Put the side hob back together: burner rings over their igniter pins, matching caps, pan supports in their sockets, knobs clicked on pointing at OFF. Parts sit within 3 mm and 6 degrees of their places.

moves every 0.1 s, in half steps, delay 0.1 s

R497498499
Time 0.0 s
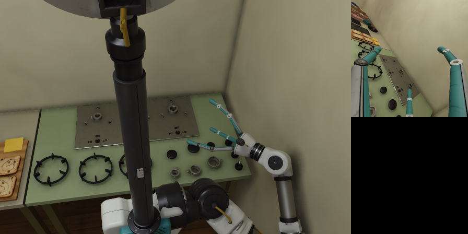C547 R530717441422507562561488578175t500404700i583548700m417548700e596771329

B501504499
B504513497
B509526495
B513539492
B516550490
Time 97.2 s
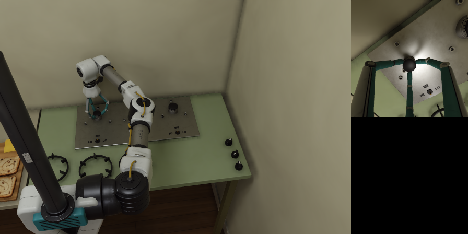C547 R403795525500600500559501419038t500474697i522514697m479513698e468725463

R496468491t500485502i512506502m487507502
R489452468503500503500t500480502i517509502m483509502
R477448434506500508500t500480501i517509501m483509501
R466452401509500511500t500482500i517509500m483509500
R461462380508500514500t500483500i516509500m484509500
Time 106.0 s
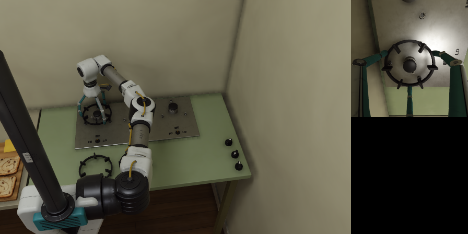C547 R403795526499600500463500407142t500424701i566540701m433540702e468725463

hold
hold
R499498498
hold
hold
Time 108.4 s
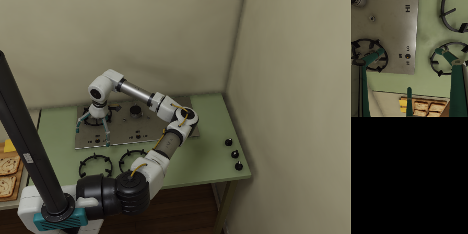C547 R413781484480598505466498406163t500412700i576544700m424544699e510729453

R537498336502496521500
R534502341501496519500
R529506360501496517500
R523508387502496514500
R514506427
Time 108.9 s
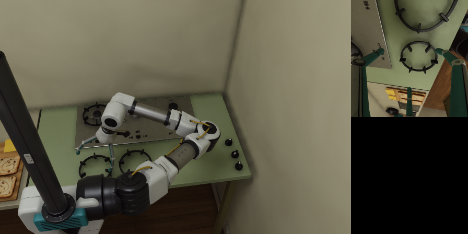C547 R421781449465593508469496405163t500412700i576544700m424544700e530732439

hold
hold
hold
hold
hold
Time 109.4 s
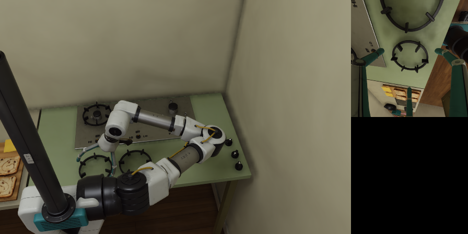C547 R422782443462592508470495405163t500412700i576544700m424544700e535733434

hold
hold
R497500499
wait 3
R485508500497500486500
R468520502493500473500
R453536506491500458500
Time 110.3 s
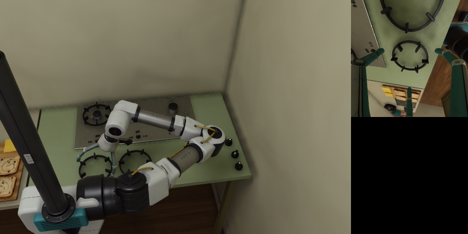C547 R422782443463593507470495405163t500412700i576544700m424544700e534733435

R447548507490500450500e352502602
R454556504493500451500
R466560501493500457500
R480556499497500471500
R491544499t500502500i499499500m502499500
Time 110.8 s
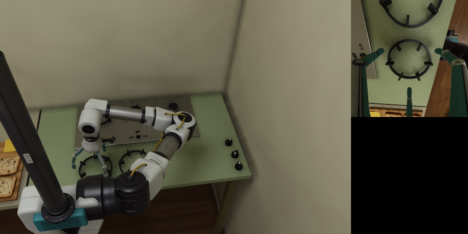C547 R415791444490600501469498405163t500412700i576544700m424544700e506735453

R497526499t500504501i495497502m506497502
R501512497t500513503i482489504m519490504
Rt500501500i498499500m503498500
Rt500508501i489494502m512493502
Rt500528502i466480502m536479502
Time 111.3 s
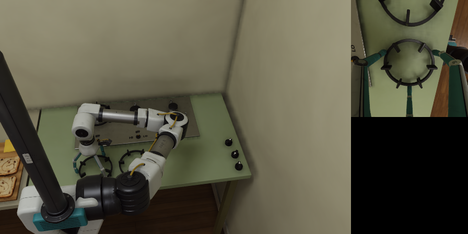C547 R414798444500600500469500405147t500419701i568540702m431540701e502737455

Rt500548500i440465496m561465496
Rt500550499i438464493m563463493
R497500497t500548499i438463493
Rt500546500i438461493m562461493
hold
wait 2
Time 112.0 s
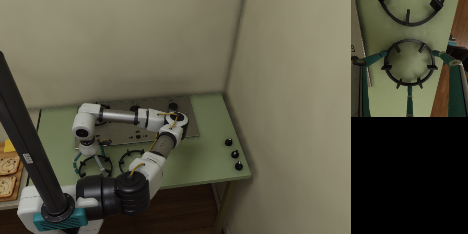C547 R414799444499600500469499405142t500423701i566540702m434540701e502737455

R500472500
R503446507
R514418535
R528408568
R542418602500502500500
R553434623
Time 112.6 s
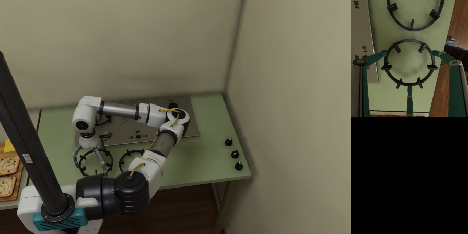C547 R416789449499600500469500405142t500423701i566540702m434540702e503732455

R557452634500504500500
R559464638
R559474638
R559482640502502499500
R559490640
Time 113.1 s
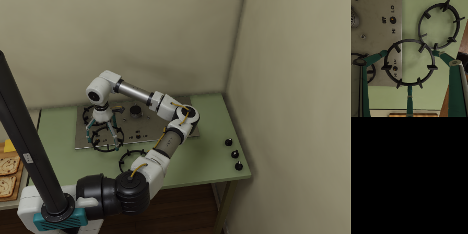C547 R428779476499600499467499406142t500423701i566540702m434540702e511725453

R560496642502504499500
R559500640
R559506640t500547500i438462493m562460493
R559514638504502498500
R558524636
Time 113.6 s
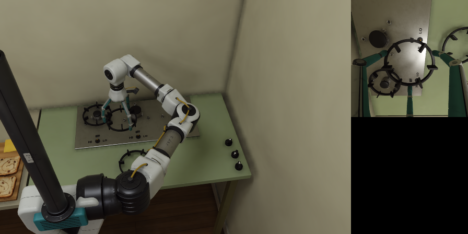C547 R440779505499600498466498406142t500423701i566540702m434540702e510723453

R554538627504502498500
R548548612
R533556580504502498500
R519554546
R505538517
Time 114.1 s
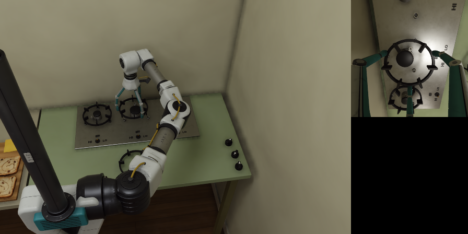C547 R450786529499600499465498406142t500423701i566540702m434540702e501723457

hold
hold
hold
hold
hold
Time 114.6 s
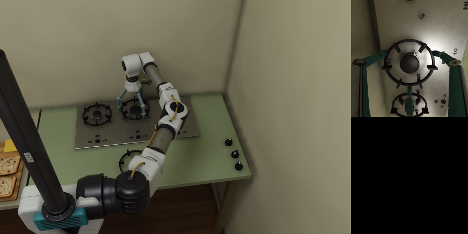C547 R452793533500600500464500407142t500423701i566540702m434540702e500725458

hold
hold
R498492496
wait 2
R498496496
R498500496498500501500
R500502496
R498506496
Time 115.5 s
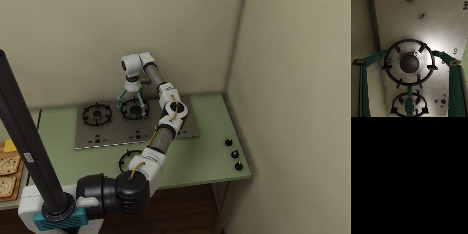C547 R452793533500600500464500407142t500423701i566540702m434540702e500725458

R498506496
R498508496
R498508496
R498508496
R498506496
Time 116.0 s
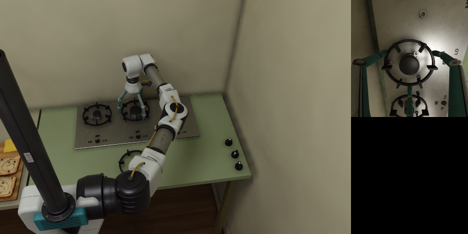C547 R452795533499600499464499407142t500423701i566540702m434540702e500726458

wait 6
R498498496t500548500i439462494m561461493
hold
hold
R498500496t500524502i469480502m532480502
Rt500500499i500500501m500500501
Rt500499500i501500500m499500500
Rt500499500i501501500m499501500
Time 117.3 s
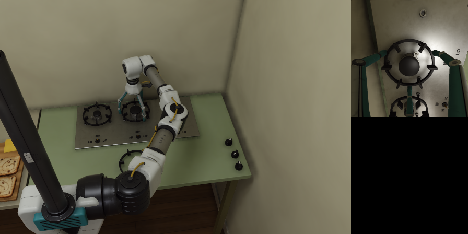C547 R452797533499600499464499407146t500421700i567541702m432541702e500727457

Rt500499501i501501500m499501500
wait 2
R499496498i499499500m501499500
R498482496501500502500t500498500i500499500m499500500
R500456489501498502500m499500500
R505434464504494505500t500499500
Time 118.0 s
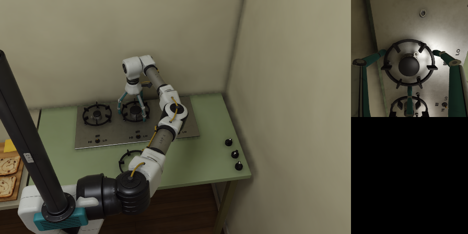C547 R452796533499600499464499407150t500418701i569541702m430542701e500727457

R510428420506488508500t500497500i501501500m499501500
R518436380509484511500t500496499i504502498m497502499
R524450352510480513500t500496499i505502498m496502499
R524464341510480513500i505502498m496501498
R523474335508478514500i504501499
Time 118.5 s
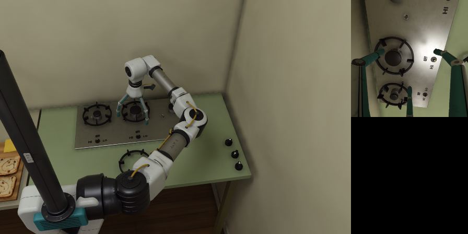C547 R455784515493600505473503404159t500413700i573543700m426543701e518725449

R521480336508478514500t500499500m498500499e617498396
R523486335510476513500e615492384
R522490333510476513500e607486376
R522492333510476513500
R521494336510478513500
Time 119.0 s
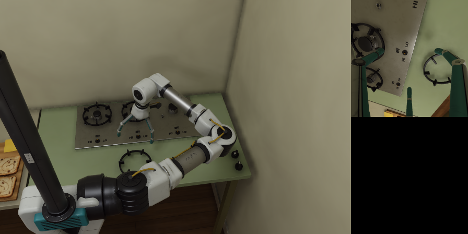C547 R460781482482598511488509401163t500412700i576544700m424543699e543724427

R520498338512480513500
R517502352511482511500
R514504375508484510500
R509504412505488507500
R504504451502492504500
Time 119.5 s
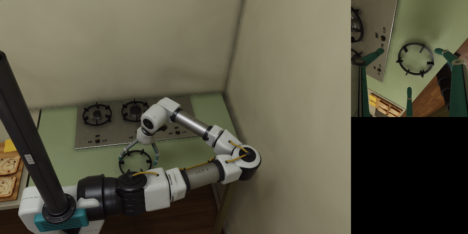C547 R463781455474595516499517401163t500412700i576544700m424543699e559718400

hold
hold
hold
hold
R487510505494500490500
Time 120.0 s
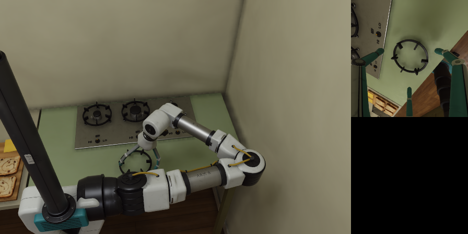C547 R464781449472595516503517402163t500412700i576544700m424543699e561716393

R477524512487500479500
R465542519482500466500
R461556520479500459500e421558656
R466562516480500461500e423552633
R474560511485500469500e435540594
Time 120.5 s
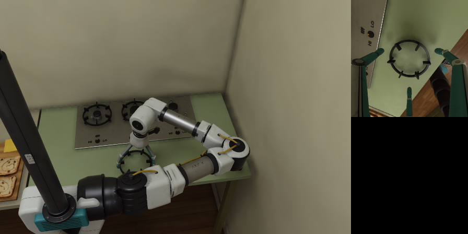C547 R460789451489599506505506400163t500412700i576544700m424543699e552724413

R486552503490500480500e462526550
R495540498t500502500i498499500m502499500
R498524496t500506501i493496502m508496502
R499510498t500501500i499499500m501500500
Rt500500499
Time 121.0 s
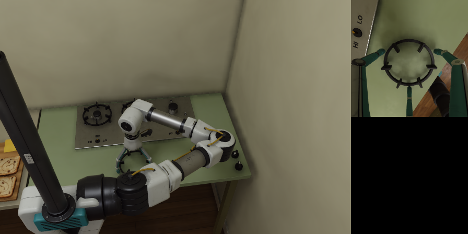C547 R459799452500600500505500400154t500416700i572541701m429541700e543730426

Rt500501499i501501499m500500499
Rt500504500i494497500m503498500
Rt500506500i497498499m504498500
Rt500506500i497498499m504498500
Rt500505500i497498500m504498500
Rt500508502i490494502m509494502
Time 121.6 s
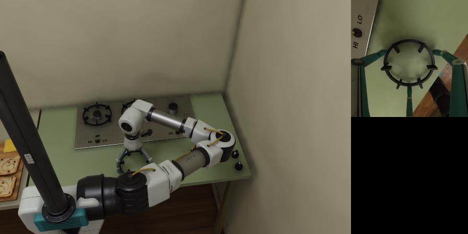C547 R459799452500600500505500400148t500420699i569540700m430541700e543730426

Rt500524502i469482502m531481502
Rt500539501i452472499m549471500
Rt500536501i455475500m545474500
Rt500530502i461477501m539477501
Rt500524502i467480502m533480502
Rt500520502i472482502m529483502
Rt500518502i474484502m526485502
Rt500517502i476485503m524486503
Rt500517502i477486503m523486503
R501486502500502500500t500516502
R505466511500504500500t500518502i474484502m526485502
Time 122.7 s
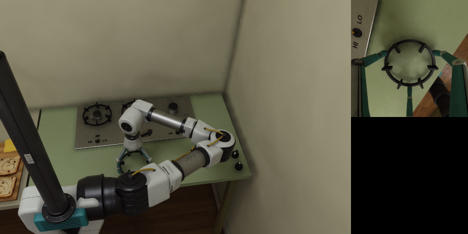C547 R459799452500600500505500400143t500424700i568540700m432540700e543730426

R518448538500508500500t500520502i472483502m528483502
R534440573502510499500t500522502i469482502m531482502
R548444601502514499500
R558454621500516500500m530482502
R561462628500518500500
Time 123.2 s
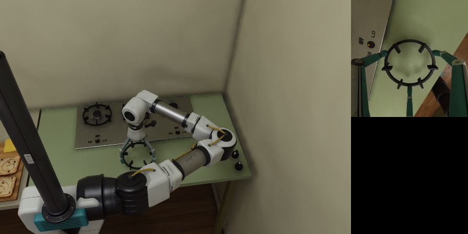C547 R463791462500600500500500400143t500424700i567540700m432540700e544727426

R563472632500518500500
R563478634502520499500
R565482633502520499500
R565486633502520499500
R565488631502520499500i471482502m530483502
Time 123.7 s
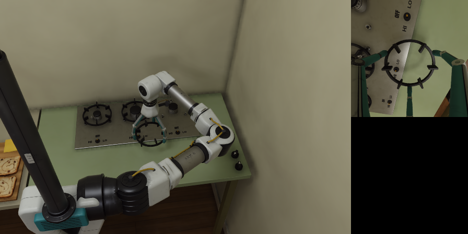C547 R476786489499600499487499401143t500424700i567540700m432540700e541725429

R563490634504520498500
R563492634504518498500
R563498632504518498500
R563500634504518498500
R562506630504518498500
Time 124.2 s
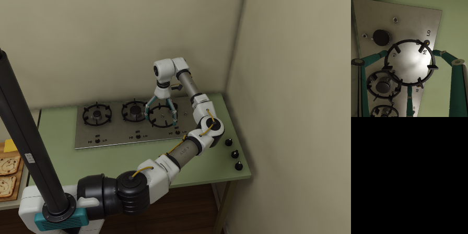C547 R490785517499600499473498404143t500424700i568539700m432540700e531724439

R559512623503516497500
R546526596503514497500
R528538558
R512538523
R503524503
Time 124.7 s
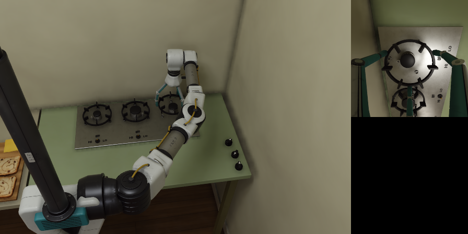C547 R501789540499600499463498407143t500424700i568539700m432540700e514722451

Ri470483502m530483502
R497498497
hold
hold
hold
R496496495
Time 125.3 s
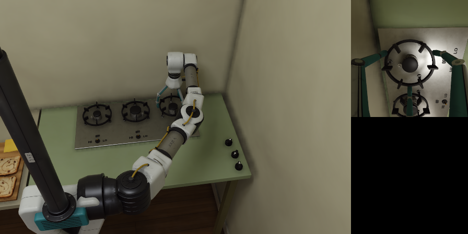C547 R502793541500600500463500407143t500424700i567540700m432540700e514723452

R496500495
R498504494498502501500
R498506496
R498506496
R497506497
R498506494
